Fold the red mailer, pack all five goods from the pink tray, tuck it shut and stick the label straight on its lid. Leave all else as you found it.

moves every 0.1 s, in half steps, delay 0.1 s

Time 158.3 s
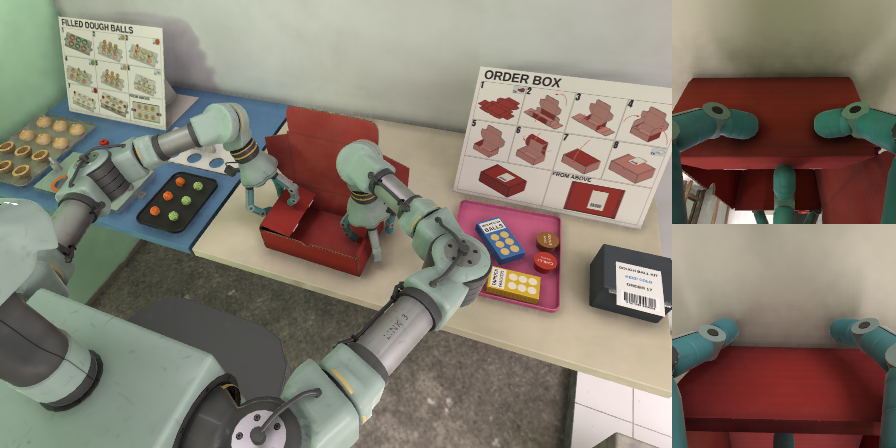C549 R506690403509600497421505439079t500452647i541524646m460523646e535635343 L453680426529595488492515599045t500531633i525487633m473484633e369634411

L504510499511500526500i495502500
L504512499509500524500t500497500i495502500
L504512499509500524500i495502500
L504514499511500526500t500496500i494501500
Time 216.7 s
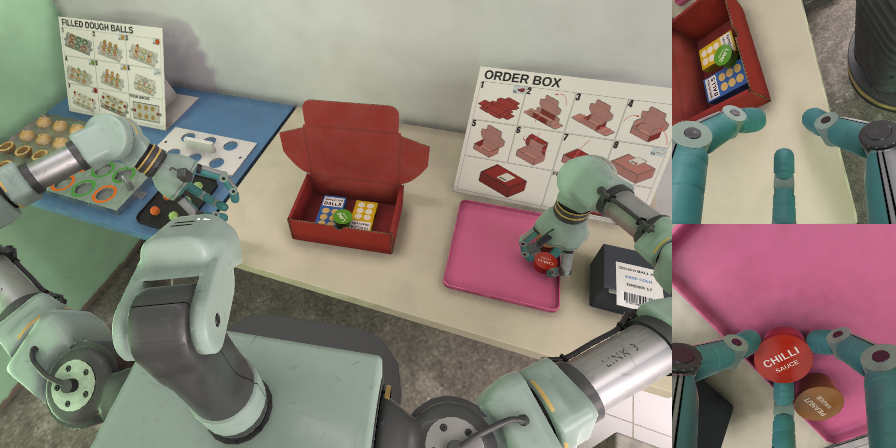C549 R596689382500600500490500600040t500471646i524514646m476513646e605618313 L430652400566575493484505401034t500525647i522488646m478488646e342611354

hold
hold
R500462497e496478504
R499424499
R490388501
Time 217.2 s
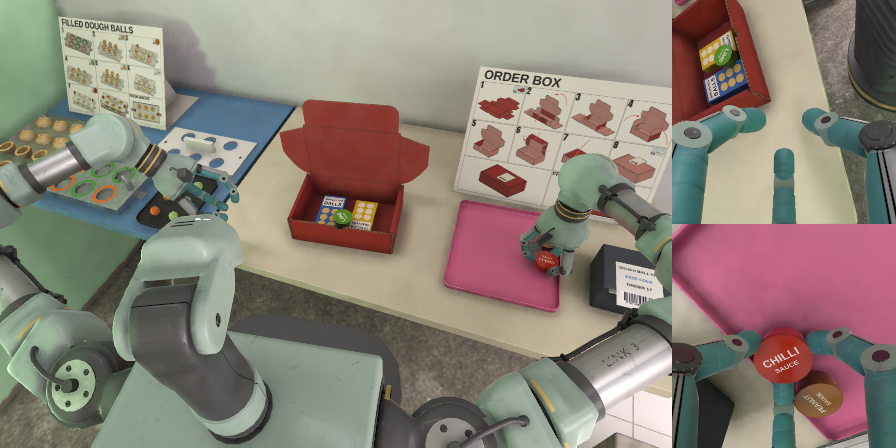C549 R596681382500600500490500600040t500471646i524514646m476513646e604615312 L430652401565575493484505401034t500525647i522488646m478488646e342611354

R473380507
R433404520500502500500
R389436535
R355468545499504499500
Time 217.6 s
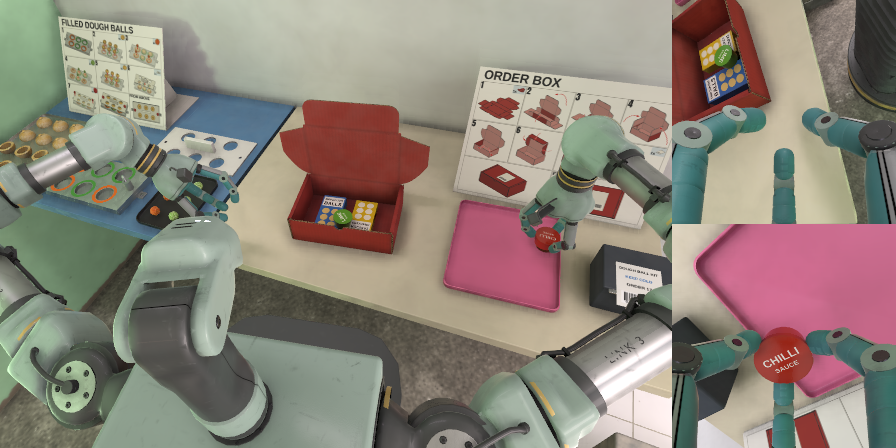C549 R587667385500600501491499600040t500471646i524514646m476513646e601606316 L430652400566575493484505401034t500525647i522488646m478488646e342611354

R342486549499504499500
R338494551500504500500
R338498551500504500500
R338498551501504501500
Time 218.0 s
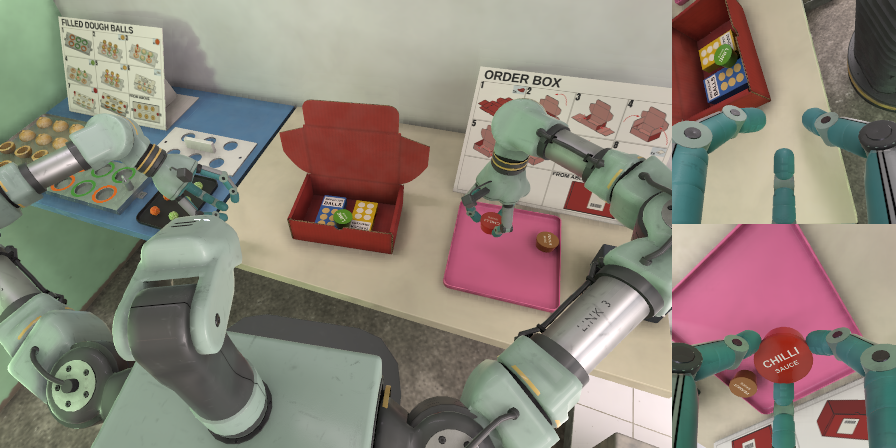C549 R559665395501600500493500600040t500471646i524514646m476513646e590600332 L430652401566575493484505401034t500525647i522488646m478488646e342611354

R336498552501506501500
R339496555501506501500
R340494559501508501500
R343494562501508501500
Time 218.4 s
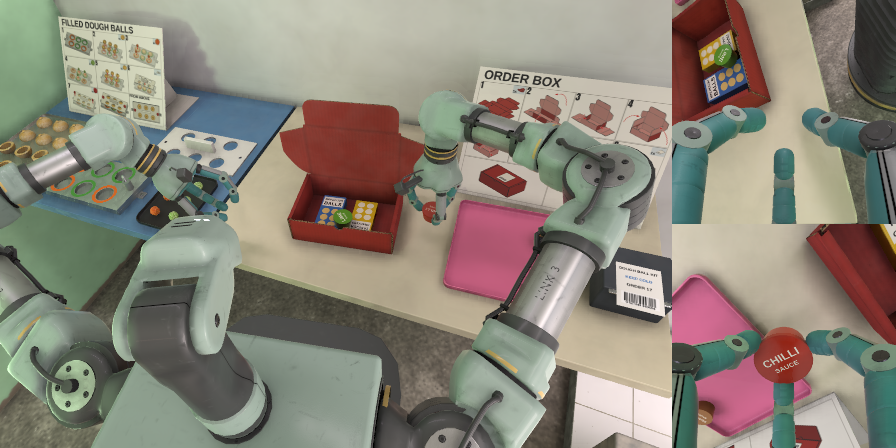C549 R531665405501600500497500600040t500471646i524514646m476513646e571597348 L430652401566575493484505401034t500525647i522488646m478488646e342611354

R343492565501510501500
R346492565501508501500
R346492565501508501500
R347496563501508501500t500512496i486491495
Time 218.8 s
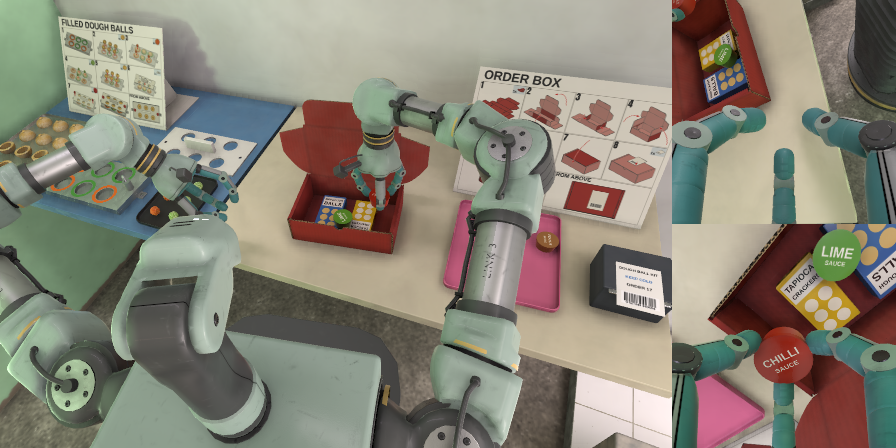C549 R501664419500600500503500600040t500471646i524514646m476513646e546597361 L430652401566575493484505401034t500525647i522488646m478488646e341611354

R352502562501508501500e326560547
R380530549501508501500e355578537
R417560532
R459582515
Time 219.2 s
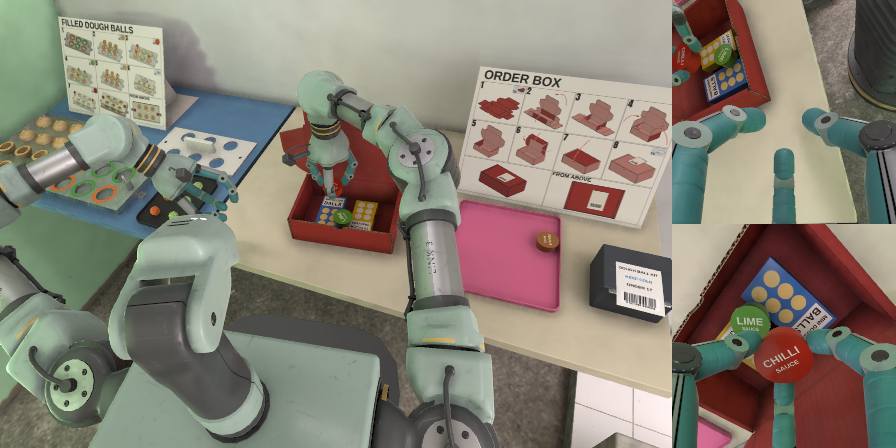C549 R481669427500600499507501600040t500471646i525514647m477514646e521608368 L429652401566575493484505401034t500525647i522488646m478488646e342610354

R487582504i485491494m514491494
R500566497
R503546497
R501526496
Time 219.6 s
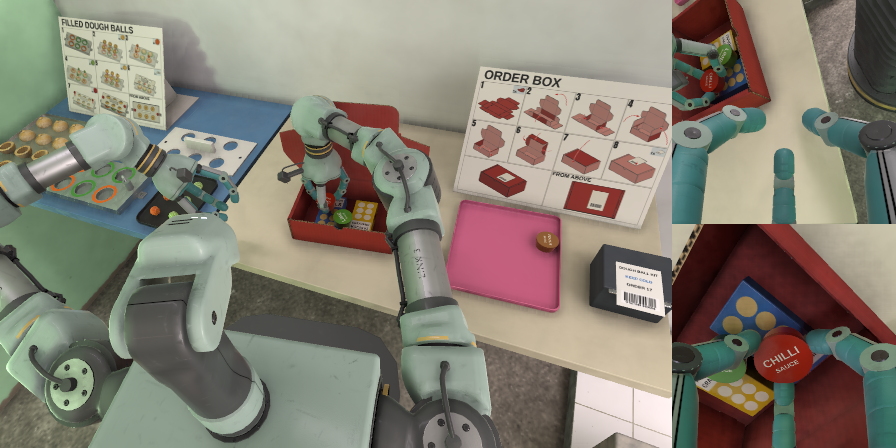C549 R480681428500600500507500600040t500471646i525514647m477514646e519616369 L430652401566575493484505401034t500525647i522488646m478488646e342610354

R501510496501500499500
R501500496
hold
hold
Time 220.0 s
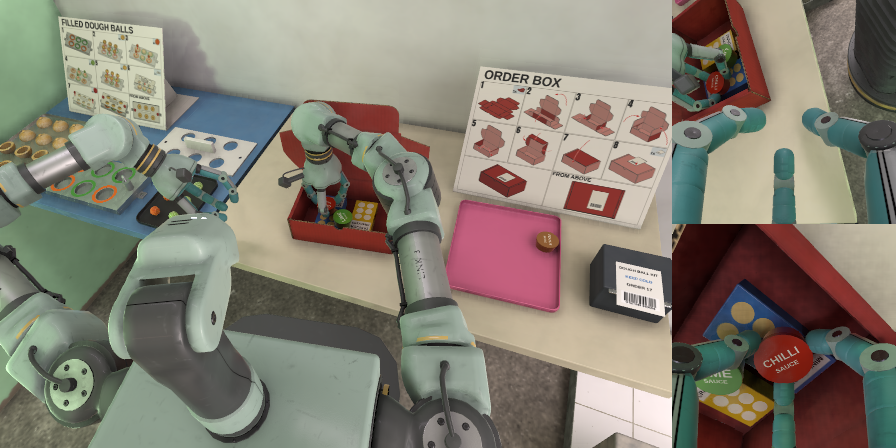C549 R479683428500600500507500600040t500471646i525514647m477514646e519617369 L430652401566575493484505401034t500525647i522488646m478488646e342610354

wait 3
R504496496
hold
Ri484492494m514490494
hold
R501498496
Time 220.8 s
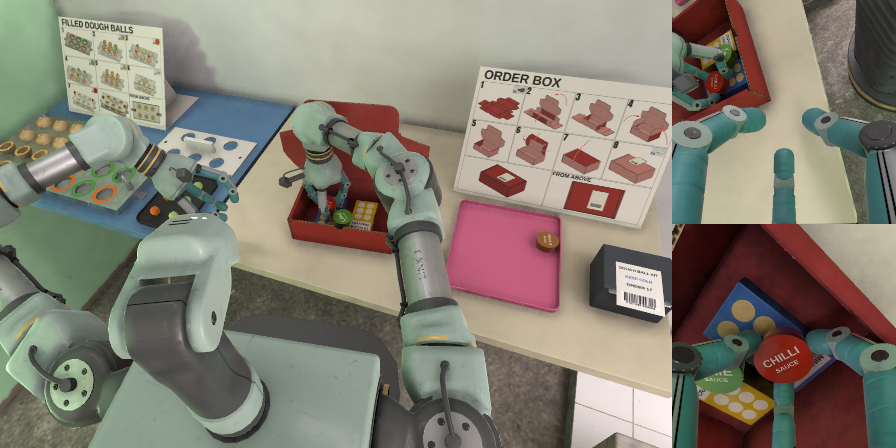C549 R480683428500600500507500600040t500471646i524514647m476513646e519617369 L430652401566575493484505401034t500525647i522488646m478488646e342610354

hold
Rt500506498i493496497m508495497
Rt500501500i500499500m501500500
Rt500498500i501501500m499501500
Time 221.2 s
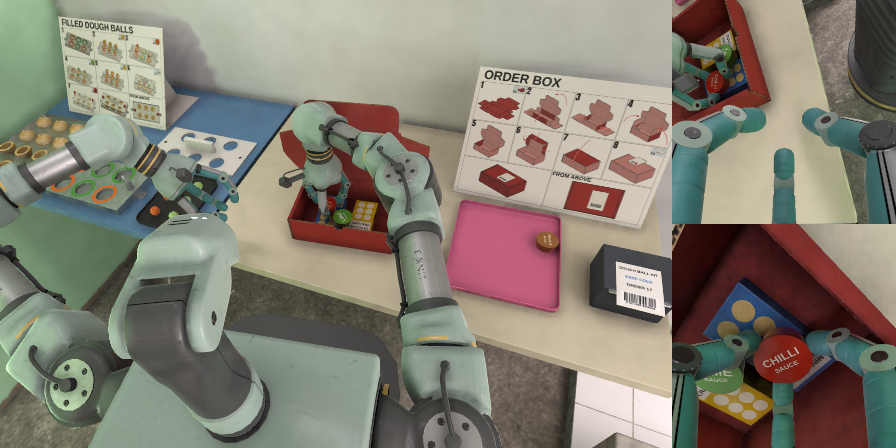C549 R480683428500600500507500600041t500471646i525514647m475513647e519617369 L430652401566575493484505401034t500525647i522488646m478488646e342610354

Rt500497500i502501500m498501500
Rt500496500i503502500m497501500
Rt500496500i505503500m495503500
Rt500498500i504502500m496503500
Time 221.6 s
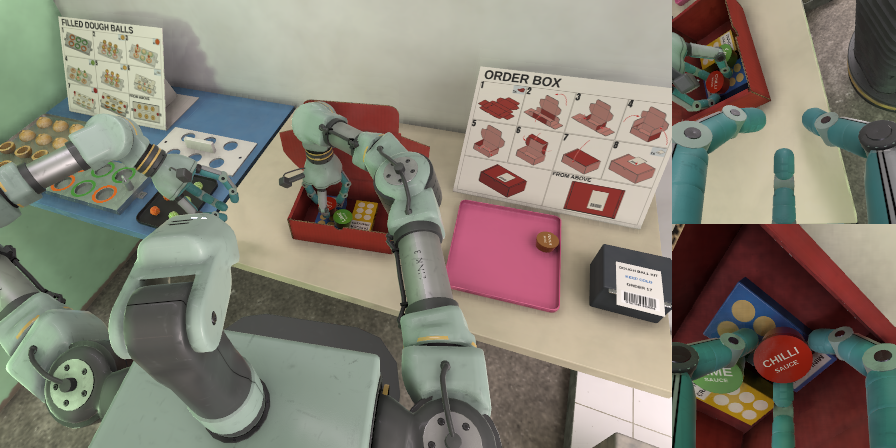C549 R480683428500600500507500600047t500467646i527516647m473515647e519617369 L430652401566575493484505401034t500525647i522488646m478488646e342610354

Rt500499500
hold
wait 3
R501454496t500495500i503502500m497502500
R509412495
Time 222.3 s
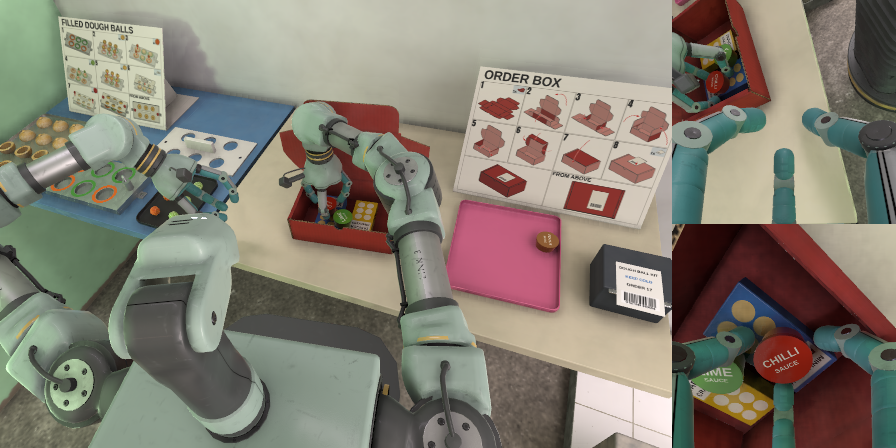C549 R480682428500600500507500600055t500465647i531518647m469518647e519616369 L430652401566575493484505401034t500525647i522488646m478488646e342610354

R534388487500492500500
R570400475500482500500t500499500
R613434461500468500500
R641468453499460501500e646474470
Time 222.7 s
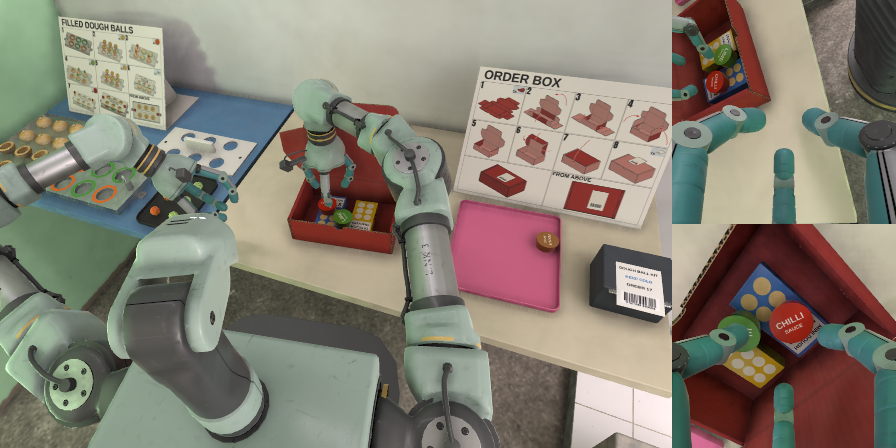C549 R487666426500600500501500600061t500461647i533519647m467519647e531605367 L429652400566575493484505401034t500525647i522488646m478488646e342610354

R657492447499456501500
R661502445499454501500
R661502445499454499500
R661502445499454499500
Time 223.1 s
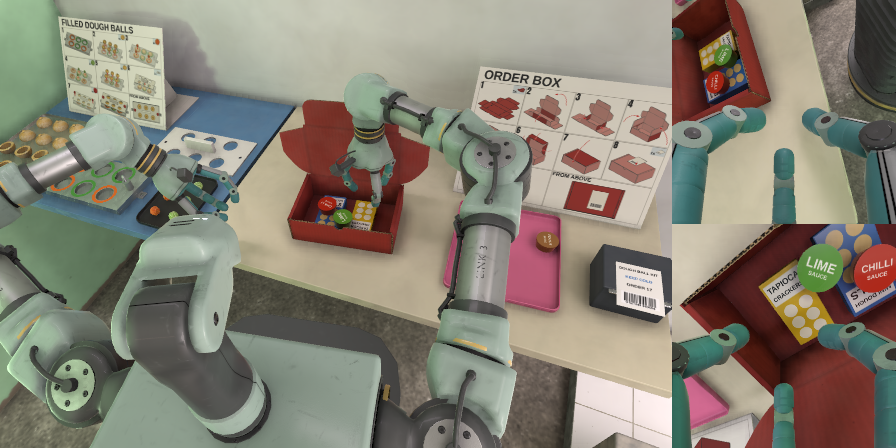C549 R513664417499600501475499597061t500461647i533519647m467519647e559605358 L430652401566575493484505401034t500525647i522488646m478488646e342611354

R662502447499458499500
R664500451500460500500
R665500458500466500500
R666496462500472500500
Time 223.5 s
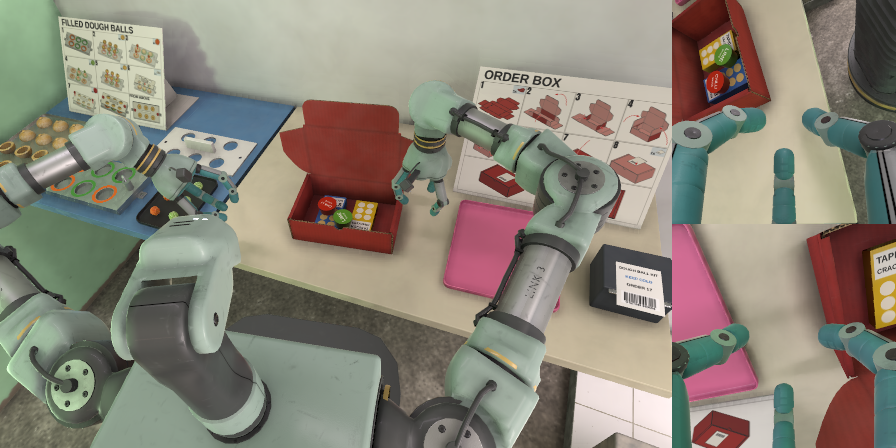C549 R541665408500600501451499587061t500461647i533519647m467519647e580609345 L430652401566575493484505401034t500525647i522488646m478488646e341611354

R668494467499478499500
R666492468499480499500
R665494469499480499500
R665494469500480500500
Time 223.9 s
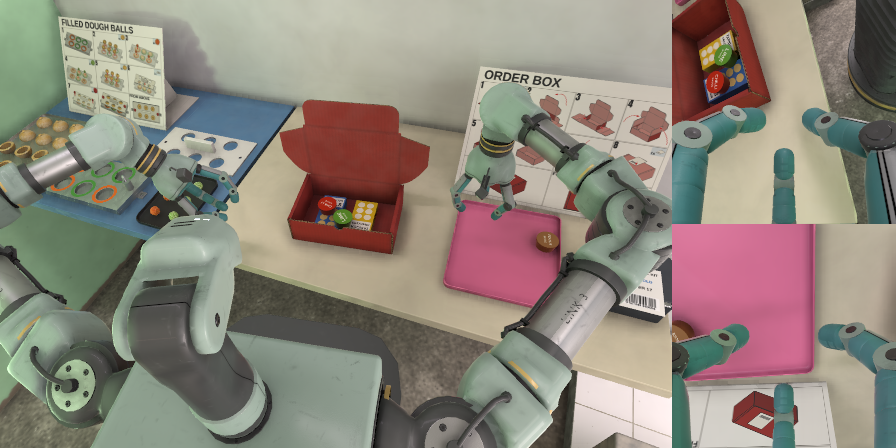C549 R570664403500600500439500579061t500461647i533519647m467519647e592613334 L430652400566575493484505401034t500525647i522488646m478488646e341611354

R668492469500480500500
R658492471500482500500
R611494477499486499500
R554496487
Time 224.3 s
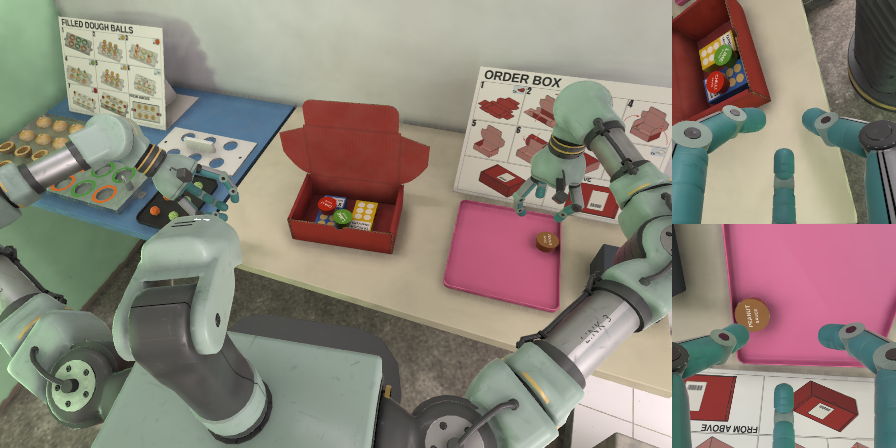C549 R598664397499600500430499572061t500461647i533519647m467519647e597616327 L430652400566575493484505401034t500525647i522488646m478488646e341611354

hold
hold
hold
hold
